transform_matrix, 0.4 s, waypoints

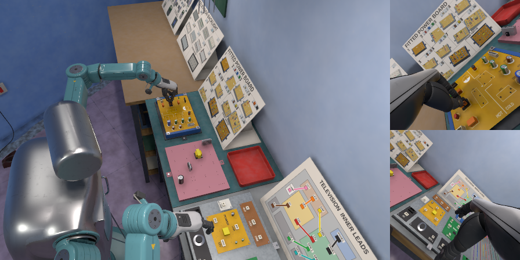R 403 -253 1120, 0 0 -100, 100 0 0, 96, tips 15 -12 123, 21 106 124, 4 106 125. L 519 487 919, 5 0 -100, -100 -1 -5, 0, tips 15 -39 125, 17 -49 125, 6 -43 73. Base. Camera 318 -536 1916, 20 61 -76, 96 -28 3
right matrix: -0.001 1.000 0.001 0.403 1.000 0.001 0.000 -0.253 0.000 0.001 -1.000 1.120; gripper: 0.096; thumb: 0.015 -0.012 0.123; index: 0.021 0.106 0.124; middle: 0.004 0.106 0.125
left matrix: 0.008 -0.999 0.053 0.519 -1.000 -0.008 0.001 0.487 0.000 -0.053 -0.999 0.919; gripper: 0.000; thumb: 0.015 -0.039 0.125; index: 0.017 -0.049 0.125; middle: 0.006 -0.043 0.073
base: 0.000 0.000 0.000

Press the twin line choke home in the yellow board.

right matrix: 0.000 1.000 0.000 0.404 1.000 0.000 0.000 -0.252 0.000 0.000 -1.000 1.120
left matrix: 0.008 -0.999 0.044 0.519 -1.000 -0.008 0.001 0.488 -0.001 -0.044 -0.999 0.908; thumb: 0.015 -0.049 0.122; index: 0.018 -0.041 0.122; middle: 0.006 -0.044 0.067
